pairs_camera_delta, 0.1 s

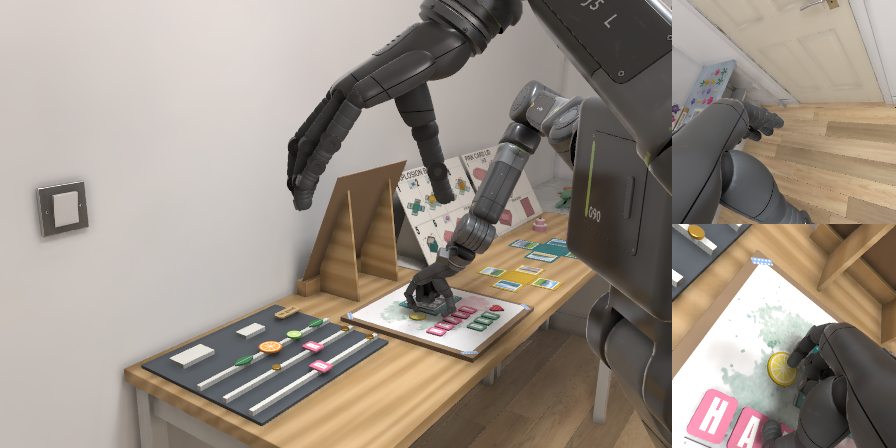R 214 204 1435, 6 97 22, -78 -9 62, 38, tips 15 10 113, 15 84 115, 6 44 74, -10 41 65, -21 39 59. L 32 -28 528, 0 96 27, 100 -1 4, 96, tips 15 12 123, 21 -106 124, 4 -106 125, -13 -107 122, -28 -104 102. Base. Camera 609, 0 -96 -27

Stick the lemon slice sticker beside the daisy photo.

R: position x=-34 y=-13 z=-18 rotation rx=+0.2 ry=+4.1 rz=+1.1 grip=+1 thumb thumb_x=+0 thumb_y=+1 thumb_z=+0 index index_x=+0 index_y=-1 index_z=-1 middle middle_x=+0 middle_y=+0 middle_z=+0 ring ring_x=+0 ring_y=-1 ring_z=+1 little little_x=+0 little_y=+0 little_z=+0 | L: position x=+0 y=+0 z=+0 | base forward=+0 left=+0 turn_left=+0.0
